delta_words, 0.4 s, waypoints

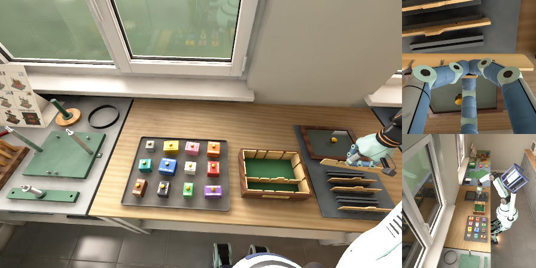R 561 586 291, 1 100 0, -75 0 66, 0, tips 0 -6 144, 5 2 145, -9 5 145. Base. Head 3 54. Camera 709, 0 81 58, 100 0 0

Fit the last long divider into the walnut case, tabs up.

R left 64 up 13 away 9 tipnear 1 cw 44 tipright 1 open 29t500522484i471484473m530483474
